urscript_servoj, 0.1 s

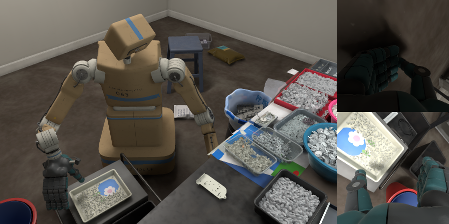R joints 44 41 115 49 -100 45, 647 -252 424, 34 22 -91, 93 -25 28, 156, tips 0 -96 181, 43 93 184, 14 93 184, -14 93 184, -43 93 184. L joints 21 31 60 42 -25 169, 555 496 22, 54 5 -84, 84 7 54, 0, tips 0 22 181, 43 5 172, 14 5 172, -14 5 172, -43 5 172. Torso joints 23. Camera 1357 188 1457, -78 1 -63, 1 100 0
servoj([0.7736, 0.7186, 2.0139, 0.8517, -1.7493, 0.7802]) # right
rq_move(0) # right
set_thumb([0.000, -0.096, 0.181]) # right
set_index([0.043, 0.093, 0.184]) # right
set_middle([0.014, 0.093, 0.184]) # right
set_ring([-0.014, 0.093, 0.184]) # right
set_little([-0.043, 0.093, 0.184]) # right
servoj([0.3630, 0.5442, 1.0480, 0.7331, -0.4386, 2.9476]) # left
rq_move(255) # left
set_thumb([0.000, 0.022, 0.181]) # left
set_index([0.043, 0.005, 0.172]) # left
set_middle([0.014, 0.005, 0.172]) # left
set_ring([-0.014, 0.005, 0.172]) # left
set_little([-0.043, 0.005, 0.172]) # left
set_torso([0.023])

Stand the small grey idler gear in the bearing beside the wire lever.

servoj([0.3540, 0.5471, 1.0766, 0.7042, -0.4609, 2.9512]) # left
set_thumb([0.000, 0.019, 0.180]) # left
